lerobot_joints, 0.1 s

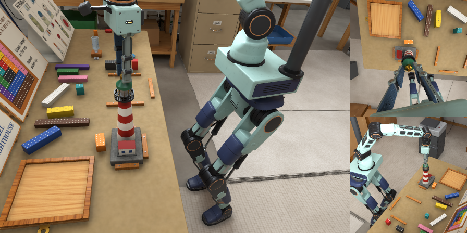R joints 21 34 52 88 -27 71 -154, 532 135 278, 1 0 -100, 16 -99 0, 31. Torso joints 379. Camera 643 755 644, -32 -70 -64, -94 34 9
{"j1.pos": 20.6, "j2.pos": 33.6, "j3.pos": 51.7, "j4.pos": 88.4, "j5.pos": -27.3, "j6.pos": 70.9, "j7.pos": -154.1, "grip.pos": 22, "t1.pos": 378.5}

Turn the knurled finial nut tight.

{"j1.pos": 21.8, "j2.pos": 34.6, "j3.pos": 53.8, "j4.pos": 88.4, "j5.pos": -28.7, "j6.pos": 71.5, "j7.pos": -163.4, "grip.pos": 0, "t1.pos": 378.5}
